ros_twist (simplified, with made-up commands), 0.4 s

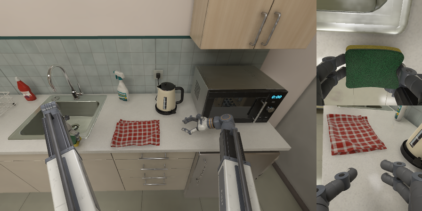R 658 -52 117, 22 84 -49, 97 -13 21, 37, tips 0 -28 145, 12 26 147, -12 27 146. L 482 636 60, 0 0 -100, 17 -98 0, 73, tips 0 49 145, 12 -41 147, -12 -41 147. Camera 46 15 763, 76 13 -63, 16 -99 0

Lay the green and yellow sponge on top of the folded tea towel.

right_twist: {linear: {x: 0.000, y: 0.000, z: 0.000}, angular: {x: 0.00, y: 0.00, z: 0.00}}
right_gripper: {position: 0.037}
right_thumb: {thumb_x: 0.000, thumb_y: 0.000, thumb_z: 0.000}
right_index: {index_x: 0.000, index_y: 0.000, index_z: 0.000}
right_middle: {middle_x: 0.000, middle_y: 0.000, middle_z: 0.000}
left_twist: {linear: {x: 0.000, y: 0.000, z: 0.060}, angular: {x: 0.00, y: 0.00, z: 0.00}}
left_gripper: {position: 0.058}
left_thumb: {thumb_x: 0.000, thumb_y: 0.006, thumb_z: 0.000}
left_index: {index_x: 0.000, index_y: -0.003, index_z: -0.001}
left_middle: {middle_x: 0.000, middle_y: -0.003, middle_z: -0.001}
